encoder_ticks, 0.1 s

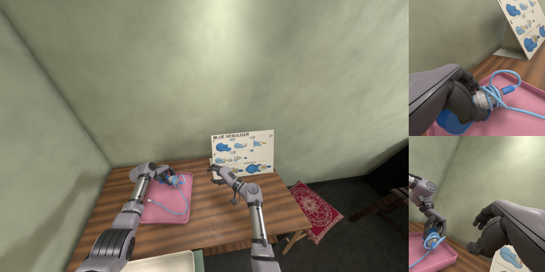R joints 32 -7 70 72 -53 -55, 676 17 171, 31 74 -60, 57 36 74, 38, tips 15 20 125, 23 73 125, 5 73 125, -11 40 66, -27 38 59. L joints 48 9 40 42 -57 -25, 709 267 58, 0 -36 -93, -97 21 -8, 35, tips 14 -15 124, 23 -71 126, 5 -60 126, -12 -43 56, -28 -41 51. Torso joints 482. Base. Head 6 40. Camera 245 9 806, 76 8 -64, 10 -99 0
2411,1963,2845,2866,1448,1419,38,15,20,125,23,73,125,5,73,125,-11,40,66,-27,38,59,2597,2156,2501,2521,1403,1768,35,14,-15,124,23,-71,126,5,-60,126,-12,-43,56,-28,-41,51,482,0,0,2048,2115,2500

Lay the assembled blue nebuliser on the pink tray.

2412,1964,2844,2866,1448,1419,38,15,21,125,23,73,125,5,74,125,-12,40,66,-27,38,59,2581,2147,2518,2497,1431,1807,20,16,-30,122,22,-62,124,5,-54,123,-12,-44,56,-28,-41,51,482,0,0,2048,2114,2500
